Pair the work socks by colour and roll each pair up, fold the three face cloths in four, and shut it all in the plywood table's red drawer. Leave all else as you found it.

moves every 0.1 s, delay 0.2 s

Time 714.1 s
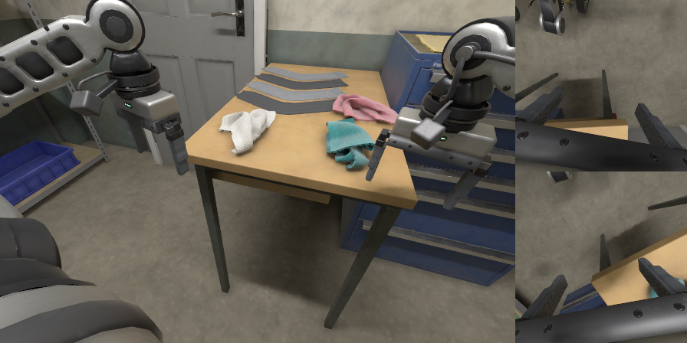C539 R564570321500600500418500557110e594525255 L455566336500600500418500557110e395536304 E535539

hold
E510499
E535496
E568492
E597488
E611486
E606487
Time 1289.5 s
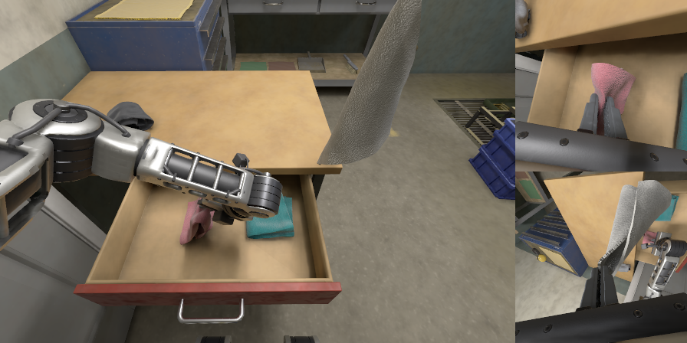C549 R549514336448570549501557418002e619516268 L468620324438570536575566502011e438549303 E500549

L504481499500501487500
L504481499500501487500
L505482500500500487500
L506489500500500485500
L507496500500500483500
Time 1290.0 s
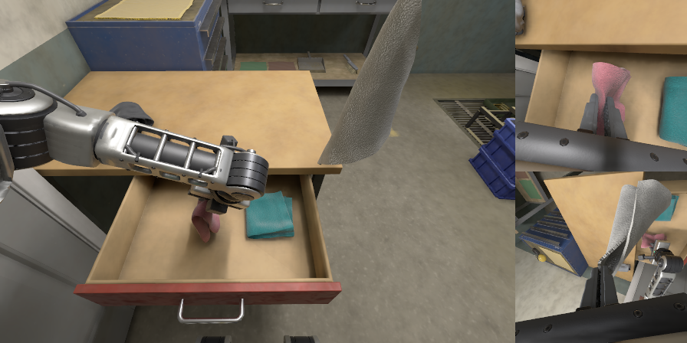C549 R549514336448570549501557418002e619517268 L470611324454581537587549502011e427542302 E500549

L508500500500500483500
L509500500500500482500
L509499500500500482500
L509498500500500482500
L509498500501500482500
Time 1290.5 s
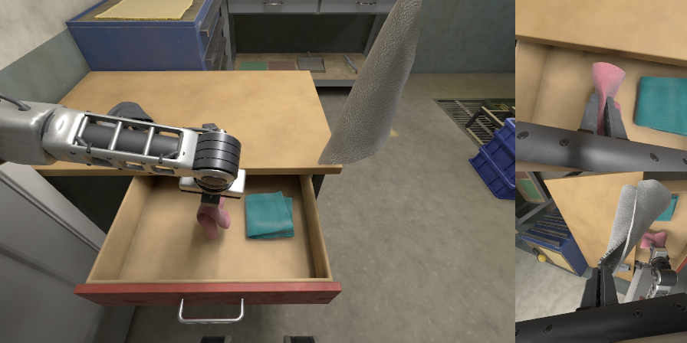C549 R549514336448570549501557418002e619517268 L474608324480591537598521502011e415542298 E500549

L508498500501500483500
L505499500500500489500
hold
hold
hold
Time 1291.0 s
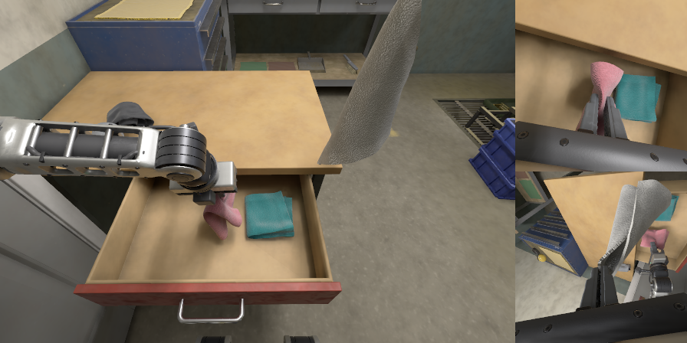C549 R549514336448570549501557418002e620517268 L478607324507592538600492502011e404544292 E500549

hold
Le498511496
L501500500500500499500e498524492
L500500500e500532489
Le501534487
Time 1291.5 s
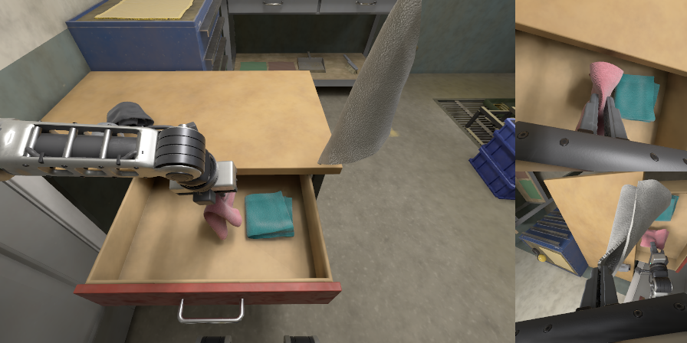C549 R549514336448570549501558418002e619517268 L478607324507592537600492502011e404546291 E500549

Le503534486
Le505533486
Le508532486
Le510532485
Le512531484
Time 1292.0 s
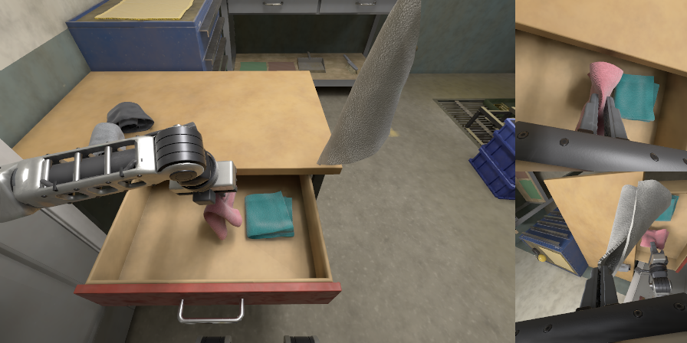C549 R549514336448570549501557418002e619517268 L478607324507593537600491502011e405563284 E500549

Le514530484
Le517529483
Le519529482
Le515521486
hold
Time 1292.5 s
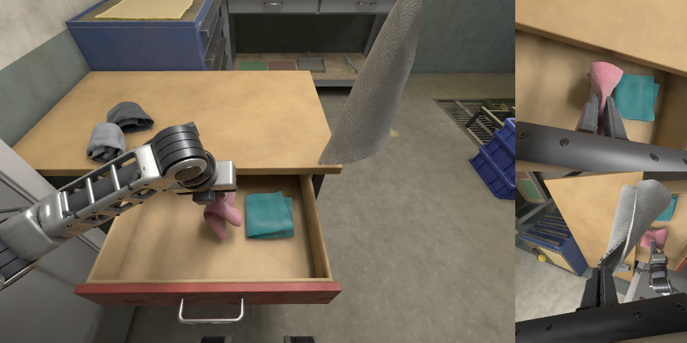C549 R549514336448570549501557418002e619516268 L478607324507593537600491502011e412580276 E500549

L500500500
L500500500
hold
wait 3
L502501500500500492500
L504503500500500485500
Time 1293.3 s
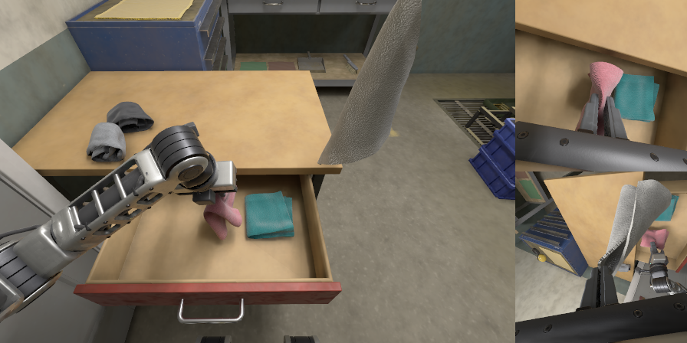C549 R549514336448570549501557418002e619517268 L478607324507592537600491502011e416585273 E500549

L505503500501500481500
L506502500501500481500
L506502500500500481500e489507476
L505502500500500481500
L505501500501500482500
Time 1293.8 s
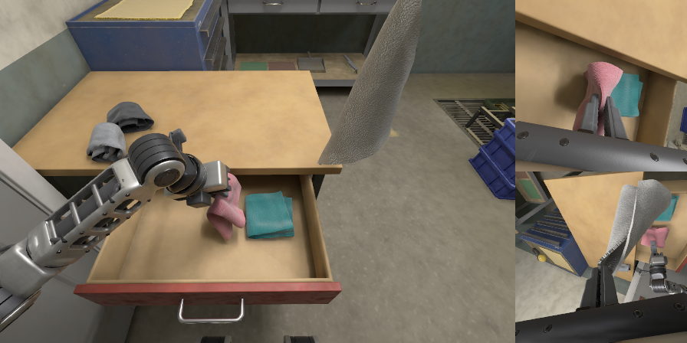C549 R549514336448570549501557418002e619517268 L480608324529588538595468502010e410587264 E500549

L503501500501500483500
L498505500500500487500
L493509500500500493500
L491511500500500496500
L490511500500499496500
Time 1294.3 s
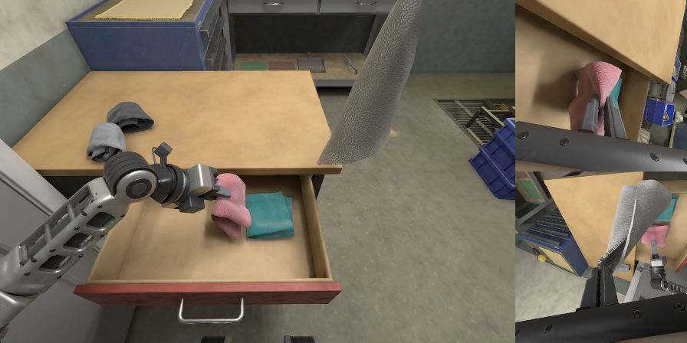C549 R549514336448570549501557418002e619517268 L481609324554575539580441502010e404589253 E500549

L489510500
L488509501500500499500
L487508501
L487508501500500499500
L487508501e495498492
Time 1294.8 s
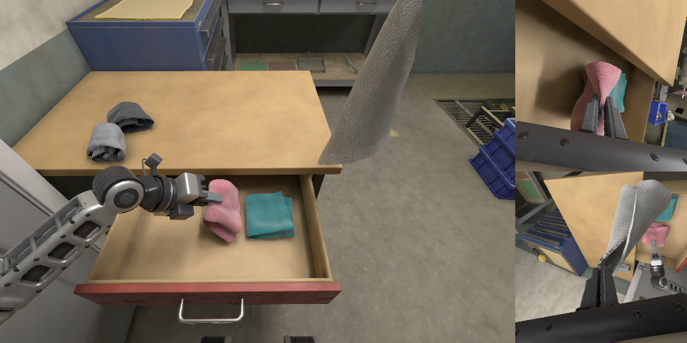C549 R549514336448570549501557418002e619517268 L476615324558572539577437502010e400588247 E500549

L487508500500500499500
L487508501
L488508501500500499500
L493504501
L497501500
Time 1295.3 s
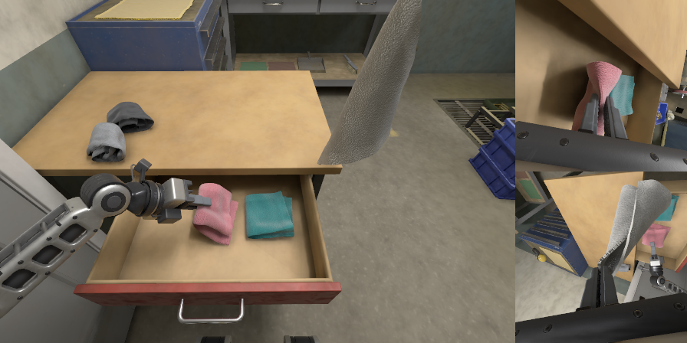C549 R549514336448570549501557418002e619517268 L468619325558571539577436502010e396586244 E500549

hold
hold
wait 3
L500500500
L497504501500500500500
L493508502500500501500
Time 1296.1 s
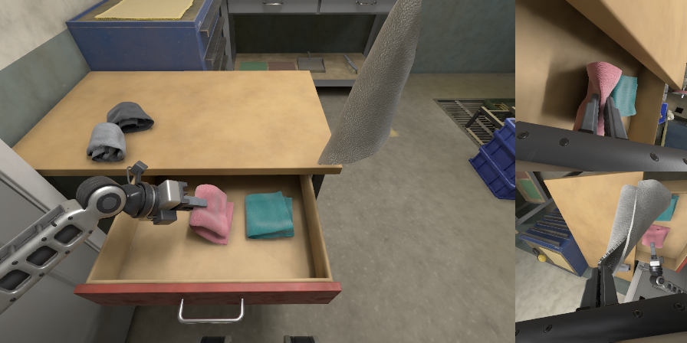C549 R549514336448570549501557418002e619517268 L466620325559571539577436502010e395585243 E500549

L492509502
L492509502500500501500
L491509502500500501500
L491509502500500502500
L492511502500500502500
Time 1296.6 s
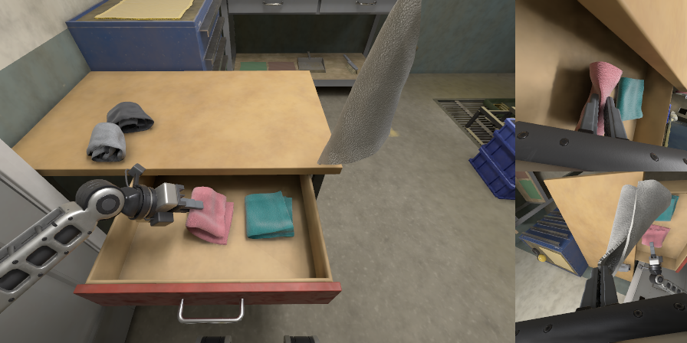C549 R549514336448570549501557418002e619517268 L463625326557572539578437502010e395585242 E500549

L495512502500500503500
L495512502500500503500
L495511502500500503500
L495512503500500503500
L496511503500500503500
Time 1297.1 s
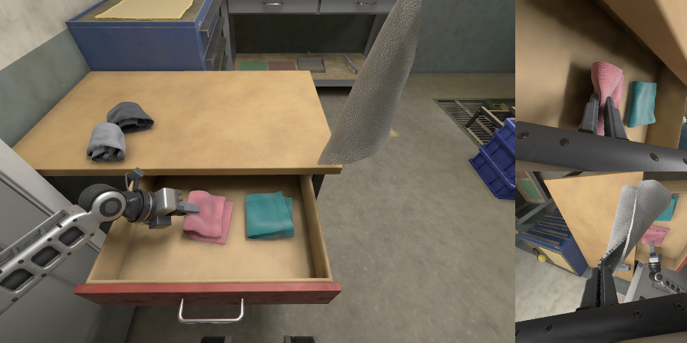C549 R549514336448570549501557418002e619517268 L460630327554575539581441502010e395585243 E500549

L497507501500500502500
hold
hold
L500500500500500501500
hold
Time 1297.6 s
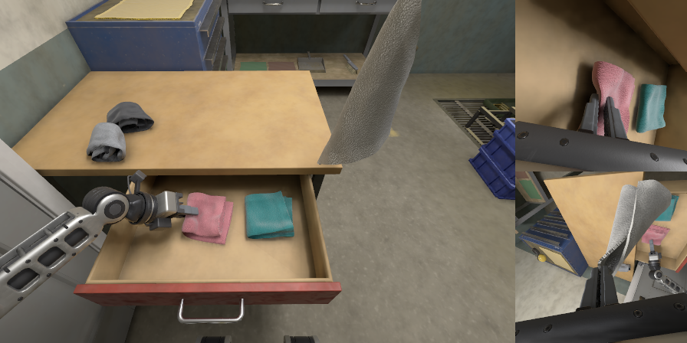C549 R549514336448570549501557418002e619517268 L458634328551577539583444502010e396585243 E500549

hold
L501498500499500500526
L502496500
hold
L499499500500500501527
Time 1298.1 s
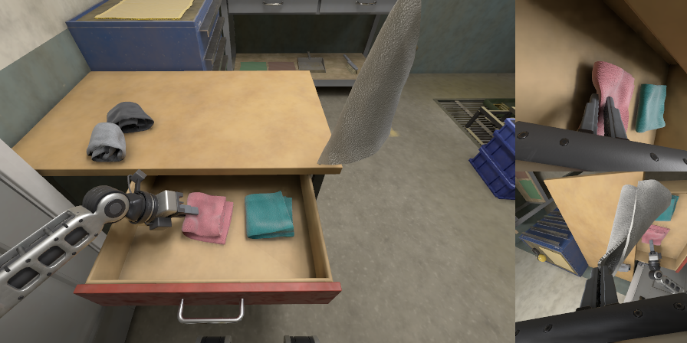C549 R549514336448570549501557418002e619517268 L458634328551577538583444502010e396585243 E500549

L493496500500500503500
L488493500500500506505
L485491499500500508500e494494500
L485491499500500508500
L484491499500500508500
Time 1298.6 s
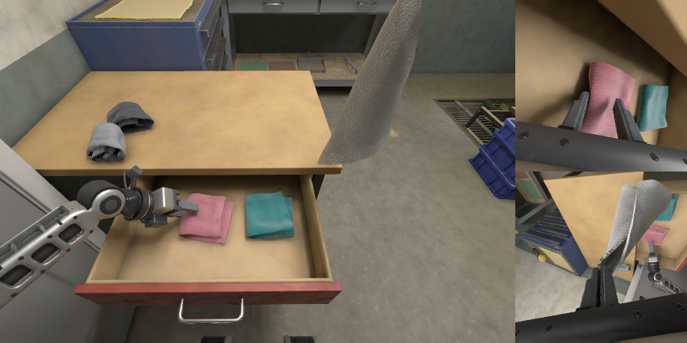C549 R549514336448570549501557418002e619517268 L455631328546580538586449502039e394584244 E500549

L485490500500500508503
L494487499500500508500
L503484498500500508500
L508482497500500508500
L509482497500500508504
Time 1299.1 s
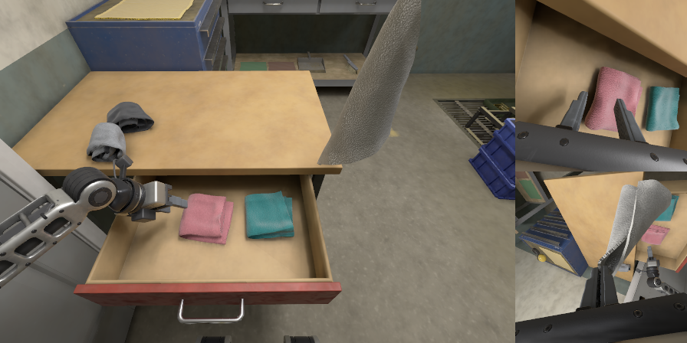C549 R549514336448570549501557418002e620517268 L449625327534586538593463502042e391580245 E500549

L508483498499500508500
L508483498499500508500
L508482497500500508500
L508482497500500509504
L508482498500500509500
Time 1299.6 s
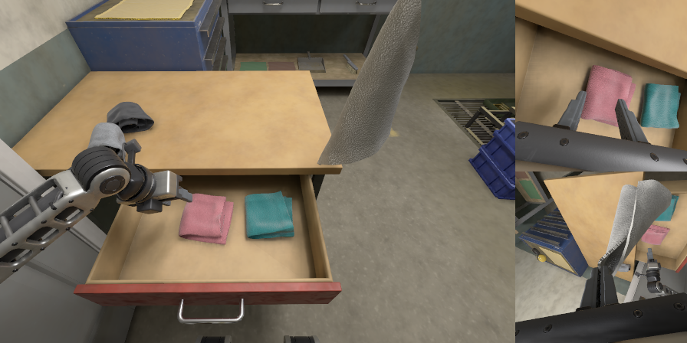C549 R549514336448570549501557418002e619517268 L453616326520590538597477502046e393580252 E500549

L508483498500500508500
L505490498
hold
hold
hold
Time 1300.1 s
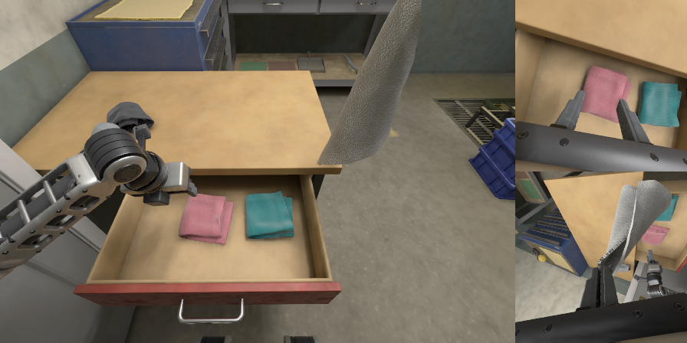C549 R549514336448570549501557418002e619517268 L457608324509592538599489503050e398580261 E500549

L500500500
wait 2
L498500502500498500500
L496499504499494499500
L494498506499490497500
L492498508499486495500
L488497509499481494500e498498500
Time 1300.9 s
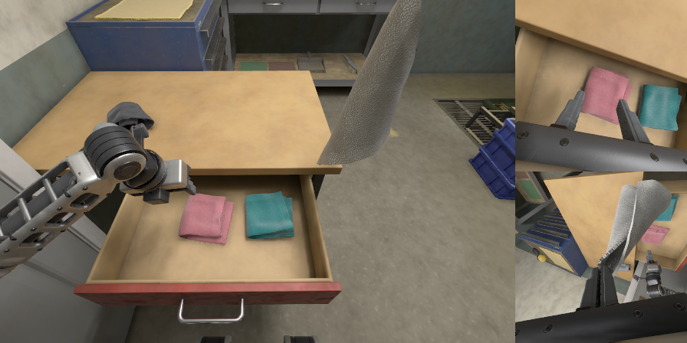C549 R549514336448570549501557418002e619517268 L456608326508592537599488509050e398580261 E500549

L486496511499477493500e496495502
L483495514499473491500e496495502
L481494515499470490500e497496502
L479494516499467489500e497495503
L477493516499465487500e496495502
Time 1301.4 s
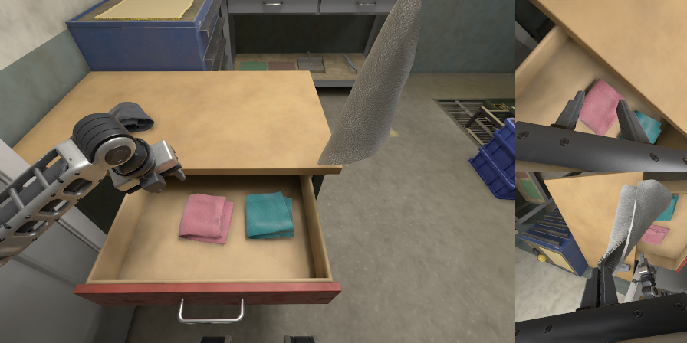C549 R549514336448570549501558418002e619517268 L448606332505592538584476548050e398579262 E500549

L476491516500463486500e496495502
L474490517500460486500e496494503
L473490516500459485500e496493503
L473489515500459484500e496494502
L473488515501458483500e496494502
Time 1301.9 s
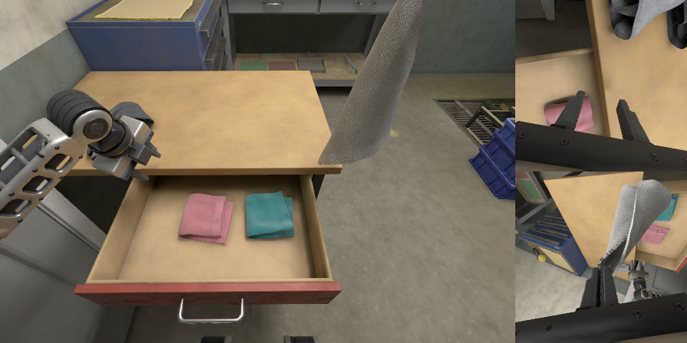C549 R549514336448570549501557418002e619517268 L435601340501592539526462589050e396576263 E500549

L472488514501458483500e496493502
L472489512501459483500e496494501
L474488511501461484500e496494502
L476488510502463484500e496494502
L477488509502464484500e496495501
